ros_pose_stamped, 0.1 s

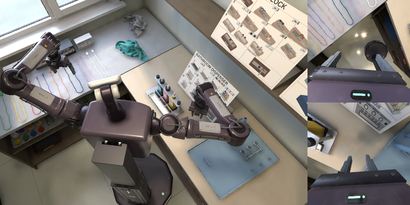R 312 -376 936, 0 1 -100, -21 -98 -1, 42. L 398 442 1180, 0 0 -100, 0 -100 0, 110. Base. Camera -359 -270 2190, 50 12 -86, 13 -99 -6
right_pose: {position: {x: 0.3115, y: -0.3761, z: 0.9357}, orientation: {x: -0.994, y: 0.108, z: 0.000, w: 0.006}}
right_gripper: {position: 0.0420}
left_pose: {position: {x: 0.3979, y: 0.4422, z: 1.1800}, orientation: {x: 1.000, y: 0.000, z: -0.001, w: 0.001}}
left_gripper: {position: 0.1100}
base: {forward: 0.0000, left: 0.0000, turn_left: 0.000}

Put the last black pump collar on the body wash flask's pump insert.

right_pose: {position: {x: 0.3125, y: -0.4419, z: 0.9394}, orientation: {x: -0.973, y: 0.232, z: 0.000, w: 0.000}}
left_pose: {position: {x: 0.3984, y: 0.4423, z: 1.1799}, orientation: {x: 1.000, y: 0.000, z: -0.001, w: 0.001}}
base: {forward: 0.0001, left: 0.0001, turn_left: 0.000}
